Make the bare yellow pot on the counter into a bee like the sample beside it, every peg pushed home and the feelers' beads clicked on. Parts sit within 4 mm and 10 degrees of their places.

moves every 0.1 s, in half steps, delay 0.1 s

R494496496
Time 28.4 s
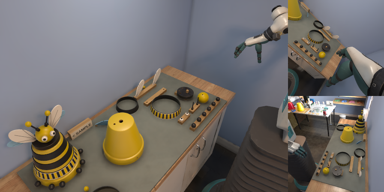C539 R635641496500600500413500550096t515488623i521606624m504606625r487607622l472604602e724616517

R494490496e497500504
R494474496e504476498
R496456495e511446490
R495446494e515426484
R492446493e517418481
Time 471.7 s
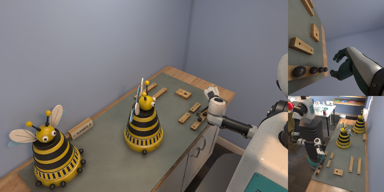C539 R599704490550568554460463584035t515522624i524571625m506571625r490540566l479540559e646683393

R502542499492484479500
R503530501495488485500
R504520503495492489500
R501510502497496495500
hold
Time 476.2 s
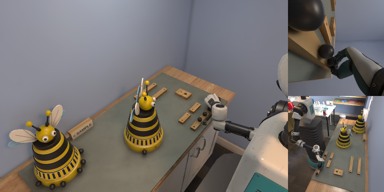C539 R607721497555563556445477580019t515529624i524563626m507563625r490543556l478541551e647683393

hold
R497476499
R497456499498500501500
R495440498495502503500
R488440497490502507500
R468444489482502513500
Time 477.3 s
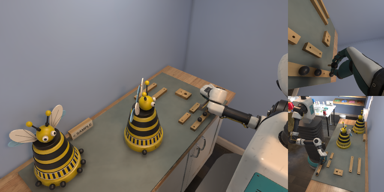C539 R589704490537585537448486584019t515529624i524563626m507563625r490543556l478541551e646677402

R420488472474490528500
R421490473473490526500
R417492475473490526500
R416494478474490525500
R417500480474488525500
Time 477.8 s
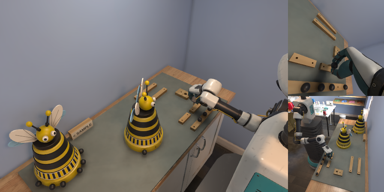C539 R568703484512598517443493582019t515529624i524563626m507563625r490543556l478541551e634681405

R419504483472488525500
R418506486472488525500
R416508487472488525500
R417514489473486522500
R418518490473486522500
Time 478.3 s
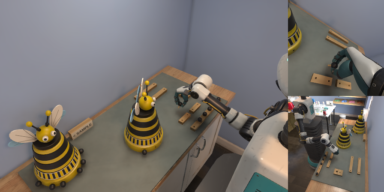C539 R546706479491599493435500576019t515529624i524563626m507563625r490543556l478541551e618683408

R420524494473486522500
R420528494474484524500
R421532493474484524500
R422534495474484524500
R426538493474484524500
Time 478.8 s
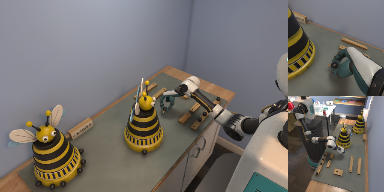C539 R525714478475591467425503566019t515529624i524563626m507563625r490543556l478541551e601680412

R429538491476484525500
R440536486480486523500
R454528482483488521500
R470518479491492518500
R482508482495494513500
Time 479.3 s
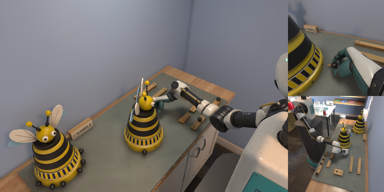C539 R511722475465579449417499556019t515529624i524563626m507563625r490543556l478541551e589673417

hold
R499496494499500503500
hold
hold
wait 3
R505496496
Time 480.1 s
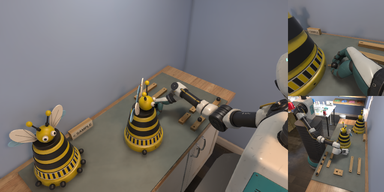C539 R509723473462576448417496555019t515529624i524563626m507563625r490543556l478541551e587672417

hold
hold
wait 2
Rt500509498
hold
hold
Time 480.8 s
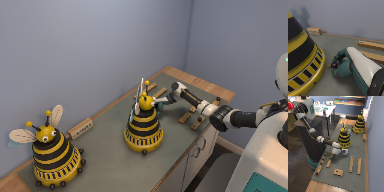C539 R510723473462576448417496555019t515529624i524563626m507563625r490543556l478541551e588673417

R499496494
R499496489
R498496486
R498494486
R497496488
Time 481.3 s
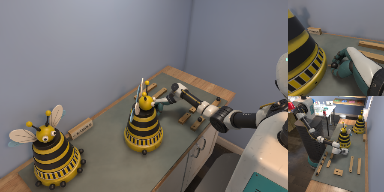C539 R510722471462576448417496555019t515529624i524563626m507563625r490543556l478541551e589674416

R498496492
R499496494
R499496494
R499496494
R499496494
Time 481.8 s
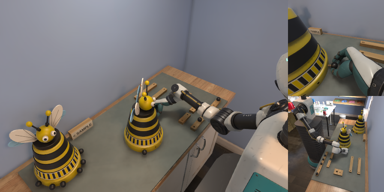C539 R509723470462576448417496555019t515529624i524563626m507563625r490543556l478541551e589675415

R498496492
R498496492
R498496492
R498496490
R497496488
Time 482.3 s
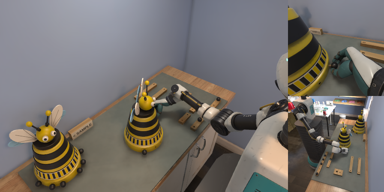C539 R509722469462576448417496555019t515529624i524563626m507563625r490543556l478541551e589676414

R498496486
R498496486
R496496486
R497496488
hold
